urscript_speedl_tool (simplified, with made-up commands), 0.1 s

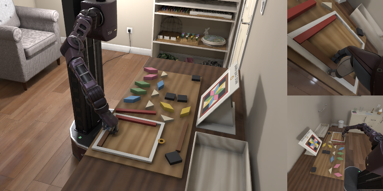R -138 789 929, -25 97 6, 93 26 -27, 27, tips 13 19 105, 20 58 105, 6 59 105, -8 35 53, -18 33 47. Base. Camera 824, 2 54 84, 100 -3 0

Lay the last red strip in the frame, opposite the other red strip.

speedl(in_tool([0.000, -0.004, -0.030, 0.00, 0.00, 0.00]), a=5)
rq_move(172)
set_thumb([0.000, 0.000, 0.000])
set_index([0.000, 0.000, 0.000])
set_middle([0.000, 0.000, 0.000])
set_ring([0.000, 0.000, 0.000])
set_little([0.009, -0.002, 0.010])
set_base([0.000, 0.000, 0.00])
